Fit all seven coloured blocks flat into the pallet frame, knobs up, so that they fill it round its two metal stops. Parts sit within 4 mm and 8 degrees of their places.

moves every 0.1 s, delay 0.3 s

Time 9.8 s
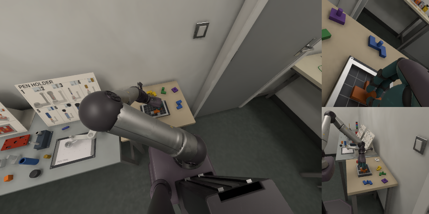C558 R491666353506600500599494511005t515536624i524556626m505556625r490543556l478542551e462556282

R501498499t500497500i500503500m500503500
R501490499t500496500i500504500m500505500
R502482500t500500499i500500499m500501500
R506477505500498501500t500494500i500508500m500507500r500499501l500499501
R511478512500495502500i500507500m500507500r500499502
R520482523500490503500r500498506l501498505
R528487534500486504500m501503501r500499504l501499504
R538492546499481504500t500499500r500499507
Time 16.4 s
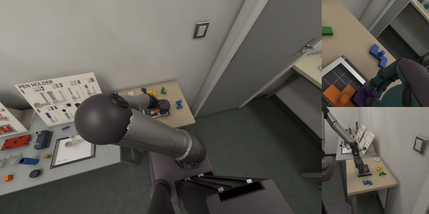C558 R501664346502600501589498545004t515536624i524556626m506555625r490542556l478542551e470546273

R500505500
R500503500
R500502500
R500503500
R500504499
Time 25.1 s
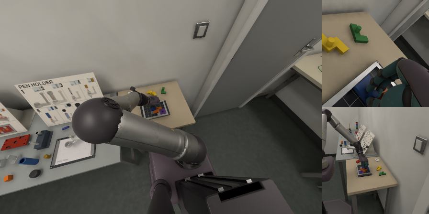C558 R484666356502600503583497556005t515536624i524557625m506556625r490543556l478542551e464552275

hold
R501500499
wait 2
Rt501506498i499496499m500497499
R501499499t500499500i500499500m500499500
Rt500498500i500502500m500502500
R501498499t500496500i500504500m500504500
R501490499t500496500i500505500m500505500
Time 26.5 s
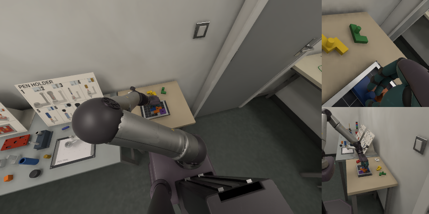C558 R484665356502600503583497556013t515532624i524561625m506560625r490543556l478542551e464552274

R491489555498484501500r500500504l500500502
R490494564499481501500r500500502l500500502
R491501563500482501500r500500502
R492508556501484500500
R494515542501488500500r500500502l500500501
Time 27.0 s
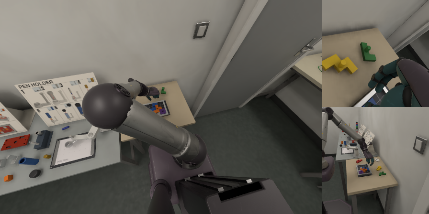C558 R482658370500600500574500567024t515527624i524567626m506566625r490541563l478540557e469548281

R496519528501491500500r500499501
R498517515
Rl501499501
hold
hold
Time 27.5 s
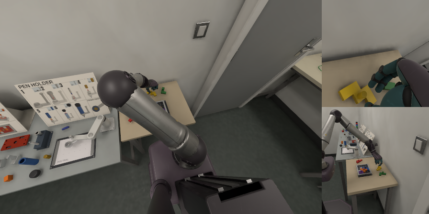C558 R479662389501600500560500580024t515527624i524567626m506566625r490540566l478540558e469553297

hold
R501503499t500501500i499498500
R501507499t500504500i499496500m500496500
R501511499t501505499i499497499m500498499
R501514500t500504500i500494500m500496500
R501513500t500504500i500495500m500496500
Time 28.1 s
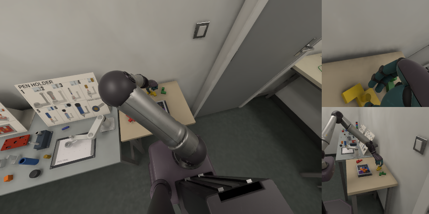C558 R479664390500600500559500581024t515527624i524566626m506566625r490540566l479539559e468555299

R501510500
R501506499t500504500i500494499m500496500
Rt500504500i500494500m500496500
Rt500499500i500499500m500496500
Rm500496501
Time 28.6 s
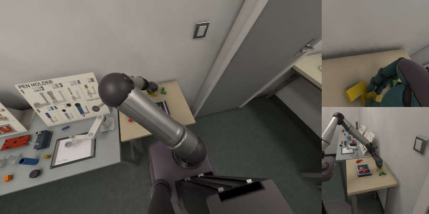C558 R479669390500600500559500581012t515533624i523559626m506561625r490540566l479539559e466558300

Rt500504499i500496499m500500499
Rt501510498i499494499m500499499r500501499l500500499
R501498500t501511497r500500497l500500497
R501490500t501511497i499495498m500497499l501500497
R501480499500499500500i499494498r500500497
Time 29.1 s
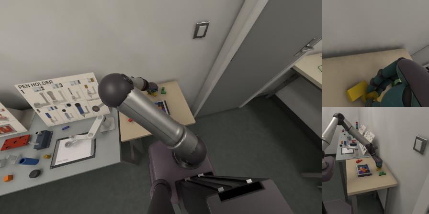C558 R479670390500600500559500581009t515533624i524557626m506556626r490540566l479539559e466559300

R501469494501495500500t501509497m500496498r500500497l501501498e517476488
R501463488501489500500l500500498e522469481
R500467478501480500500r500500497l500500498e527464476
R499474469501471499500r500500497l500500498e530464473
R497484459501462499500e535464472
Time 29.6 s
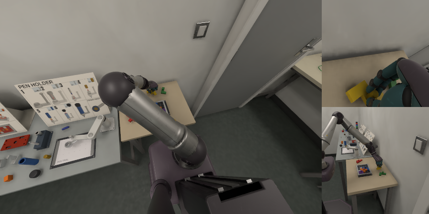C558 R479665390500600500558499581006t514536624i524555626m506558625r491540562l479539556e468555299

R497491452501455500500t502509497r499501498l500501498e540466475
R496496447500450500500t502511497i498493497m500495498
R497498445500448500500t502512497r500501498
R496499444500447500500t502512496i498492497r500501499l500501499
R497499445500449501500r500501499
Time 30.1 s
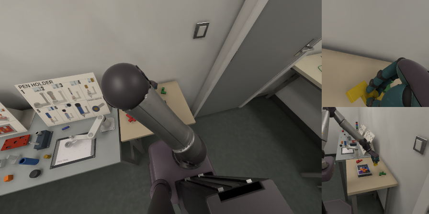C558 R478656378501600502522498597005t514536624i524555626m506557625r490540558l479540553e480541288

R497501450500453501500r500501499l500501499e547483505
R497503457500460501500
R498507468500470501500
R499510478499479501500t503512496m499494497r499502499
R500514488
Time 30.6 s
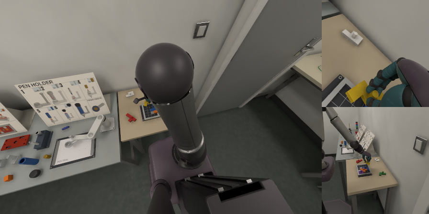C558 R476655358500600502454498589005t515536624i524555626m507557625r490542557l478541551e500531286

R501516494t502508498i498494498m499496498
R501516498500498500500
R502513499
R502509500m500497499
hold
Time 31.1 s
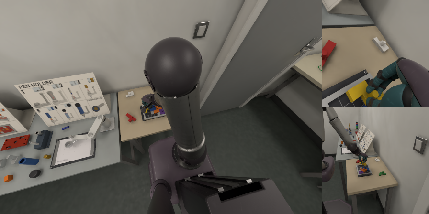C558 R474660349498600502430498572005t515536624i524555626m506557625r490543556l478542551e501531289

hold
hold
R501499499
hold
hold
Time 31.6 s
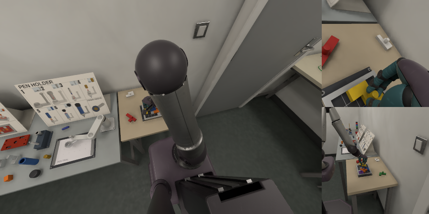C558 R475663349498600502430497571006t515535624i524555626m506557625r490543556l478542551e497533292

hold
R501501499499499502500
R501502499499499504500
R501504499
R501505500
R502504500
R503503501
R503502500
R502503500
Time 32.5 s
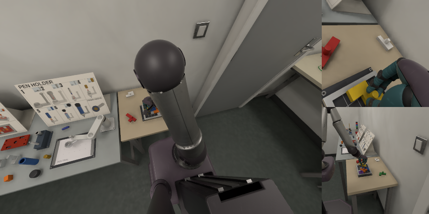C558 R474665348495600501429496571006t515535624i524555626m506557625r490543556l478542551e496534294

R501504499
R501505499
R501505498
R501505498
hold
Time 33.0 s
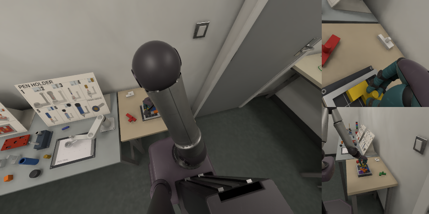C558 R475666349495600501429496571006t515535624i524555626m506557625r490543556l478542551e494535296

hold
R501500499
Ri499493497
hold
hold
Rt501504499i499497499m500499499
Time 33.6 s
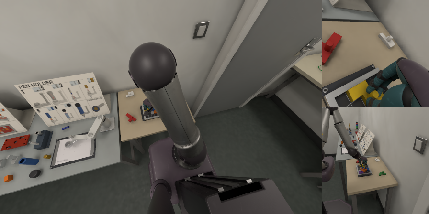C558 R475668348495600501429496571005t515535624i524555626m506557625r490543556l478542551e492537297

R501499499t500499500i499500500m500499500
Rt500498500i500503500m500502500
R501498499t500496500i500504500m500504500
R502490499t500496500i500505500m500505500
R502481500t500499500i500501500m500501500
R504475505500500500500t500495500i500508500m500506500r500498504l500499504
R508474513499500498500l500499503
R514478526r500498507l501498506
R520483538500500497500r500499504l500500503e513498507
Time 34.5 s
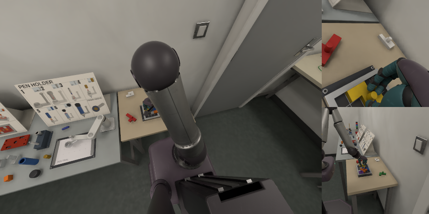C558 R475666348495600501429496571015t515531624i524560626m506562625r490543556l478542551e495535296

R527489549500501497500r500500504l500500503e503505519
R531493558500501497500r500500502l500500502e496511528
R534497563m501500500r500500502
R536498565500501498500r500500502
R536499565500501499500l501500501
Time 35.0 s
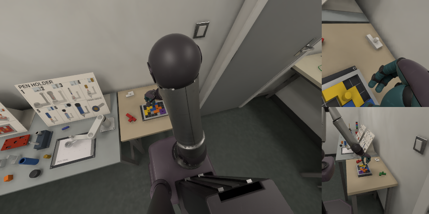C558 R480658359498600500429498571025t515527624i524567626m506567625r490541563l478540557e503532295

R536500564r500499501
R532504558500501500500
R528509549l500499501
R521516536
R515520525
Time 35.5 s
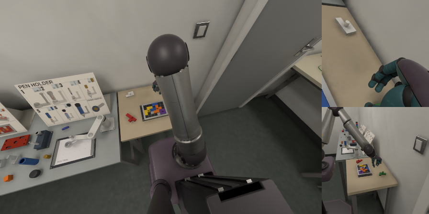C558 R494657384500600500430500572025t514527624i524567626m507567625r490541566l479540559e501539310

R508517514
hold
hold
hold
hold
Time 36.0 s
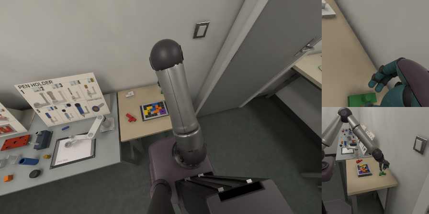C558 R502663398500600499431501572025t514527624i524567626m507567625r490540566l478539560e501549323

R501503499t501503499i499497499m500499500
R501507499t501508498i499495499m499497499r500501498l501501498
R501512499t501502500i500499500m499500500r500501500l501500500
R501514499t500504500i500499500m500499500r500500499l501500499
R501513500t500500501i500497500m500497501r500500501l500500501
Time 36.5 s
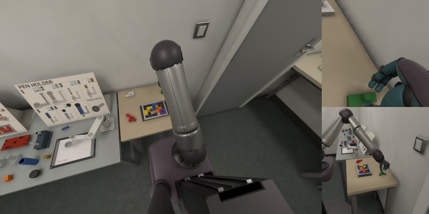C558 R502664399500600500431500572023t515528624i524565625m507566625r490540566l478539560e501549325

R500510500t500502500i500496500
R500506499t500502500i500496500m500496500
Rt500503500i500496500m500495500
Ri500496500m500495500
Rt500503500i500496500m500495500
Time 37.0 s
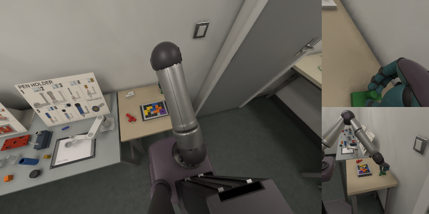C558 R502669399500600500431500572014t515532624i523561625m506562625r490540566l479539559e501552327

Rt500498500i500501500m500495500
Rt500501500i500499500m500499500
Rt500506498i499497499m500498498r500500499l500500499
Rt501511497i499495499m500498498r500500497l501500497
R501498500t500508498i500497499
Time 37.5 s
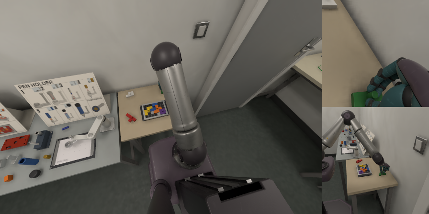C558 R502670399500600500431500572009t515533624i524558625m506556626r490540566l479539560e501552328

R501490500t501508498i500496499r500500497
R500480498501501501500i499496498m500496498r500500497l501500498
R496469493501505501500i499495498l500500498
R491464485501511501500t501508497m500495498r500500497l500500498
R482467474501520501500t501509497r500500497l500500498
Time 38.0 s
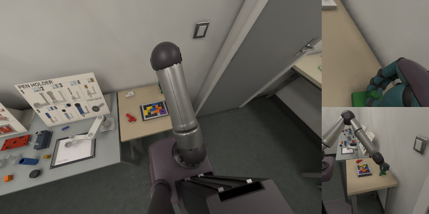C558 R502669399500600500431500572006t515536624i524557626m506557625r490540563l479539557e501552327

R474474464501528501500l500501498
R467484455501535500500t501510497i499494498r500501497l500501498
R465491451501538500500t501512497i498493498m499495498l500501498
R465496449500539500500
R467499448499539500500r500501499l500501499
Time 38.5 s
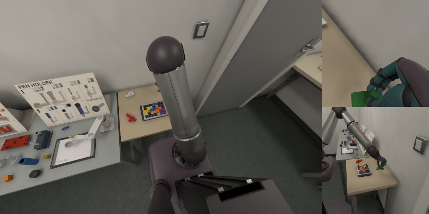C558 R496657391499600502449498586006t516536624i524557625m507556625r490540559l479540553e500542313

R468501449499538500500t501511496
R468502451499536500500
R469504454500535499500r499502499
R473506460500531499500e477508467
R479508469500524499500
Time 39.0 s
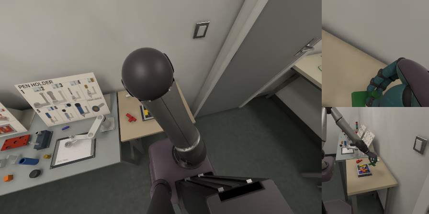C558 R482655373499600503499497600005t516536624i523557626m506556625r490542556l478541551e490536290

R487511480500516500500
R493515490
R497516496
R500515499
R501511499
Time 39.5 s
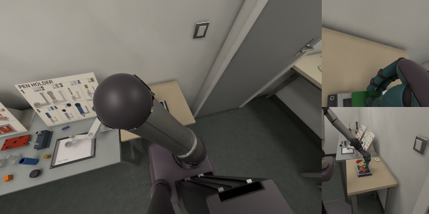C558 R473658360501600503534497594005t516536624i523557625m506556625r490543556l478541551e480539277

hold
hold
hold
hold
R500500500500498501500
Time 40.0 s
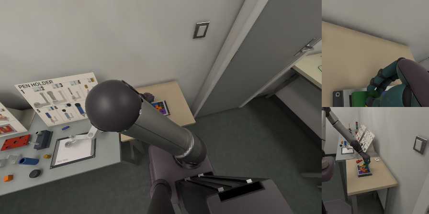C558 R472663359501600502536497593005t516536624i523557625m506556625r490543556l478541551e475543278

R500502500501496502500
R500503500
R501505499
R502504498
R504503498
R504502498
R503502499
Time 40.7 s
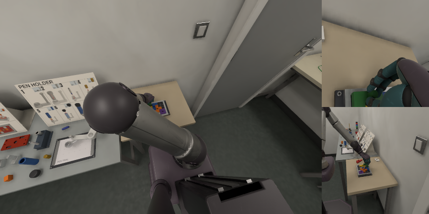C558 R472664359499600503532497595005t516536624i523557625m506556625r490543556l478541551e473544277

R501504499
R501505500
R500505500
R501505500t500511496
hold
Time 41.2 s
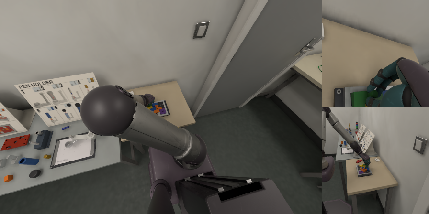C558 R472666359499600503532497595005t516536624i523557625m506556625r490543556l478541551e472545277

R501502499
hold
hold
Rt500508498i499495498m500497499
R501499500t500503499i500498499m500499499
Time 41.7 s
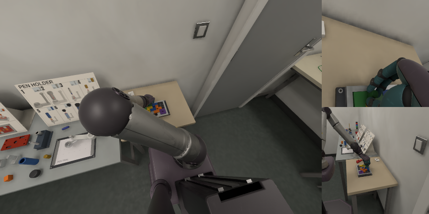C558 R472668359499600503532497595005t515536624i523557625m506556625r490543556l478541551e470547277

Rt500499500i500501500m500501500
R501497500t500497500i500503500m500503500
R501490499t500496500i500504500m500504500
R500481499500499500500t500500499i500501500m500501500
R497475496500496500500t500494500i500507500m500507500r500499502l500500502
R492474491499491500500r500498504
R485479484498483499500t500495501m500506500r501497505l501498505
R477484477498475499500r500499506l501499503
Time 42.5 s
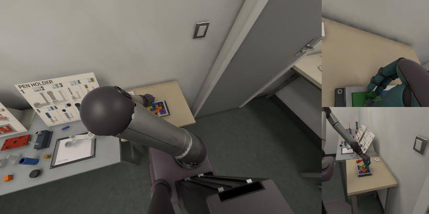C558 R472666359499600503532497595013t515532624i524561625m506560625r490543556l478541551e472545276

R469490470498467499500r500500504l501497504
R463494465499462499500r500501503l501499503
R460497461499458499500r500500502
R459499460499457500500r500500502l500500502
R464504464499461500500
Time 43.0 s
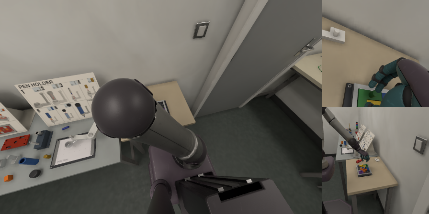C558 R465658353500600501508499600024t515527624i524567625m506567625r490541563l478540556e482537272

R469509469500466501500r500499501l500500501e480514476
R477516476500475501500e467523474
R485520483500482501500e462529476
R492516491e471523484
Re483514492
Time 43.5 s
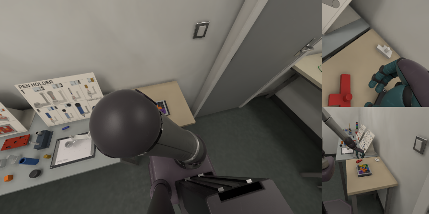C558 R450658339501600500455500589024t515527624i524567625m506567625r490541565l478539559e483537265

hold
hold
hold
R501504499500500500500t500501500
R501507500t501506499i500498499m500498499r500500499l500500499
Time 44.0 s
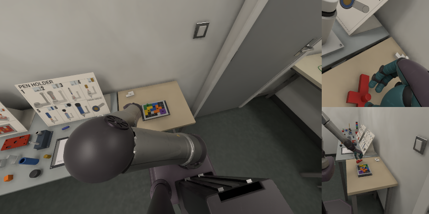C558 R446664335500600500442500581024t515527624i524567625m506567625r490540566l479539559e473544259

R501512500t500503500i500496500m501496500r500500501l500501500
R501514500t500503499i500499500m500499500r500501500
R501514500t500502501i500498501m500497501r500500501l500500501
R501511499t500503500i500496500m500496500
Ri500495500m500495500
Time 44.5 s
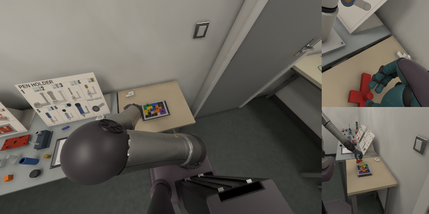C558 R446666335500600500442500581018t515531624i524564625m506564625r490540566l478539559e470547258

Rt500505500i500494500m500495500
R501501500i500495500m500495500l501500500
R501500500t500504500i500495500m500495500
Rt500501499i500498499m500499499
Rt500506498i499497499m500498498r500500499l500500499
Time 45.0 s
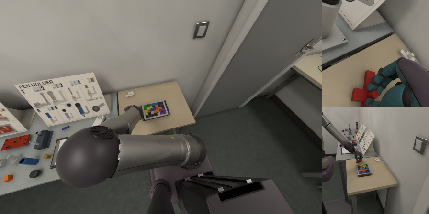C558 R446670335500600500442500581009t515535624i524559626m506559626r490540566l478539560e466551257

R501499500t501512496i499496498m500496497r500500497l500500497
R501490500t501514496i499494498m500494498l501500497
R502480500m500494498r500500497e522480502
R504469500501505501500r500500497l501501497e538467505
R506464500501511501500m499493497r500500497e550460508
R510467500501520501500r500500497e551462510
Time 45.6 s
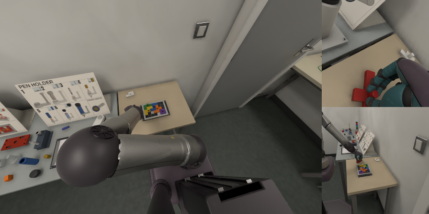C558 R446669335500600500442500581006t515536624i524557625m506558625r490540564l479539557e466551258

R515474501501529500500r500500497l500500498e544470510
R520484501500538500500e529482506
R523490502501545500500r500501497l500500498e515491502
R525495502501550500500e503499500
R526498501501552500500
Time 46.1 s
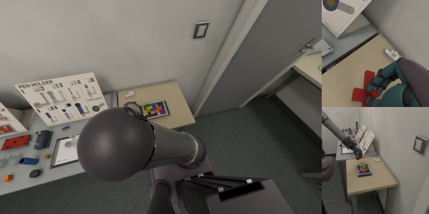C558 R448658335499600501457499590005t515537624i524557625m506558625r490540560l479540554e483537260

R527500501500553499500r499501499l500501499
R527500501500553499500
R527500502500553499500
R526500502500553500500i498494498r500502499l500501499
R526501502500553500500
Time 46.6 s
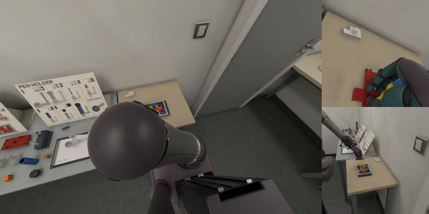C558 R457655336500600503521497598005t515537624i524557625m506558625r490541557l479540552e485536260

R526501502499553500500
R527501502499553500500
R526500502499552500500
R523502502499547500500
R520504502500540500500
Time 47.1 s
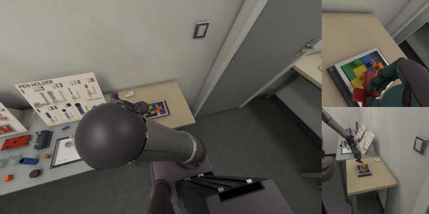C558 R468655337502600502581497559005t515537624i524557625m506557625r490543556l478542551e477541264

R515507502500530500500
R511510501500521500500
R507513501
R504516500
R502516500
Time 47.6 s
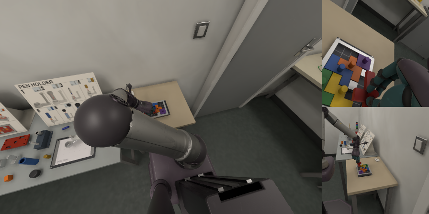C558 R476656337502600501600497502005t515537624i523557625m506557625r490543556l478542551e470546272

R501513499
R501508499
hold
hold
hold
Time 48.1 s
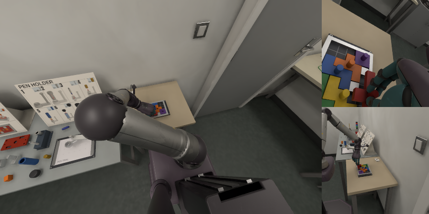C558 R478662337503600500600497491005t515537624i523557625m506557625r490543556l478542551e466550276

hold
R501501501
R501503501501500500500
R501505501
R501505500
R500504500
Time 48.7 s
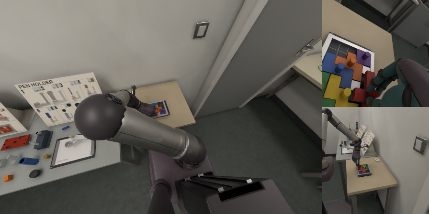C558 R478663338503600500600497492005t515537624i523557625m506557625r490543556l478542551e465551276

R500503501
R500502501
R500503500
R501504499
R501505499
